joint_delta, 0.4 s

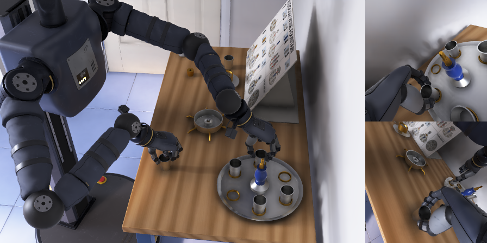R joints 56 48 -74 132 46 -66 36, 406 -71 46, 0 0 -100, 69 72 0, 31, tips 15 23 124, 23 69 125, 7 68 125, -10 40 61, -21 40 55. L joints 72 11 -76 69 34 -79 69, 683 35 55, 1 2 -100, -98 -20 -2, 29, tips 15 -23 124, 24 -66 125, 6 -69 125, -10 -42 56, -22 -42 51. Torso joints 656. Base. Camera 853 -927 1086, -30 67 -68, 93 37 -4

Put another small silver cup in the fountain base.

R507500505504509494500485t501513497i499495499m500495499r500501495l500501497 L499499500499499501500499t500501500i500499500m500499500r500501500l500500500 B500500500
